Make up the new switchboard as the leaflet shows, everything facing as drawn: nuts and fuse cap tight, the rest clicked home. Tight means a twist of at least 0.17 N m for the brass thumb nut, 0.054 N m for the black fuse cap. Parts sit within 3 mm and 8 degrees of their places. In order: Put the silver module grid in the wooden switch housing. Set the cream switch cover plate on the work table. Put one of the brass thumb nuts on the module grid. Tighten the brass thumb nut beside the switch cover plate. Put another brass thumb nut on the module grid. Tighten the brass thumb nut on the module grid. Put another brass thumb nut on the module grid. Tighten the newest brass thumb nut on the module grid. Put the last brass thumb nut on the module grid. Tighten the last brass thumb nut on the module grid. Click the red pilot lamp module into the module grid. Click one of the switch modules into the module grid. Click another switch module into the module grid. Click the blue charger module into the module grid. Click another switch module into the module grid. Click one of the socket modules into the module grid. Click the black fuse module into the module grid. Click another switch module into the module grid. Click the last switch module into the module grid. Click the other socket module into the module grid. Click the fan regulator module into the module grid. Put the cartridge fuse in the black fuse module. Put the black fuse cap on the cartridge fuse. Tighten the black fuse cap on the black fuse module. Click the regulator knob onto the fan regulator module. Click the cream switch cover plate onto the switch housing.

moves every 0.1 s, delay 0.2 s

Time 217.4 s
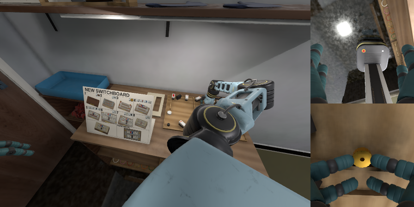C546 R596653382495600500490500401019t519483608i519518609m481514609r481486607e589561315 L385590268500600500559500581112t519566631i519434631m481434631r481566631e400529193 E446546

R488466498
R478467499
R466476499
R458485499e500492501
R453493499e498497503
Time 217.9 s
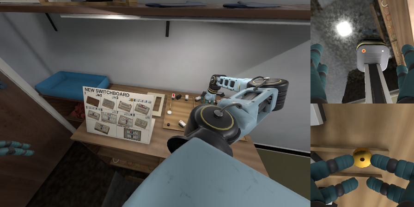C546 R592642382495600501490500401019t519483608i519518609m481514609r481486607e592555311 L385590268500600500559500581112t519566631i519434631m481434631r481566631e400528193 E446546

R451496499e497499506
R451497499e496500508
R451497499
R451497499
R450497499
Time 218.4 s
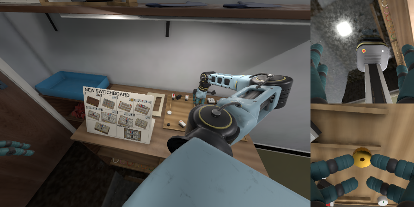C546 R576640382495600500490500401019t519483608i519518609m481514609r481486607e591555312 L385590268500600500559500581112t519566631i519434631m481434631r481566631e400528193 E446546

R450497499
R450497499
R451497499500500500500
R451498498
R451498499
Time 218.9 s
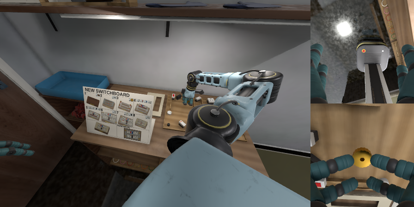C546 R556639383495600500490500401019t519483608i519518609m481514609r481486607e588554318 L385590268500600500559500581112t519566631i519434631m481434631r481566631e400529193 E446546

R451498499
R451497499
R451497499
R451497498
R451497498
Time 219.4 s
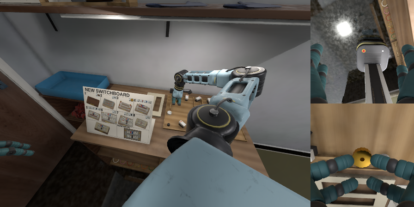C546 R537638383496600500490500401019t519483608i519518609m481514609r481486607e582554326 L385590268500600500559500581112t519566631i519434631m481434631r481566631e400528193 E446546

R450497498
R450497499
R450497499
R451497499
R451497499
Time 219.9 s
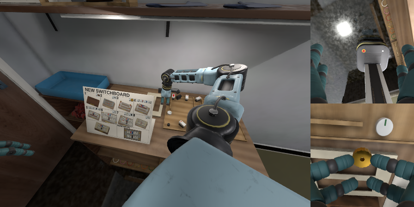C546 R517638383496600500490500401019t519483608i519518609m481514609r481486607e572556334 L385590268500600500559500581112t519566631i519434631m481434631r481566631e400528193 E446546

R451498498
R451497499
R451497498e462501516
R451497498
R451497499
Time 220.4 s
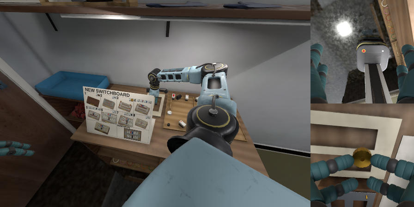C546 R498637383496600500490499401019t519483608i519518609m481514609r481486607e560558341 L385590268500600500559500581112t519566631i519434631m481434631r481566631e400528193 E446546

R451497499
R451497499500500500500
R451497498
R452498498
R457503498
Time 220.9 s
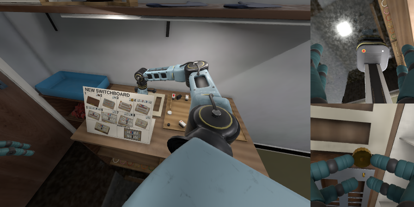C546 R478636383496600500490499401019t519483608i519518609m481514609r481486607e544559346 L385590268500600500559500581112t519566631i519434631m481434631r481566631e401528192 E446546

R465509498
R477515498501500500500
R488517499
R496513499
R500507499
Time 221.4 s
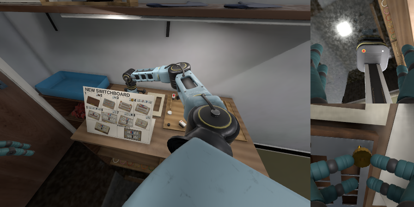C546 R462639383496600499490499401019t519483608i519518609m481514609r481486607e528561346 L385590268500600500559500581112t519566631i519434631m481434631r481566631e401528192 E446546

hold
hold
hold
R502503501
R503507503
R503509503
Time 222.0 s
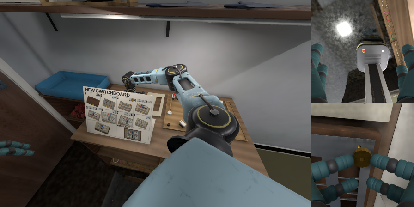C546 R461642383496600500490499401019t519483608i519518609m481514609r481486607e526563346 L385590268500600500559500581112t519566631i519434631m481434631r481566631e401528192 E446546

R502509501
R501507500500500500500
R500506499
R500505499
R500504499
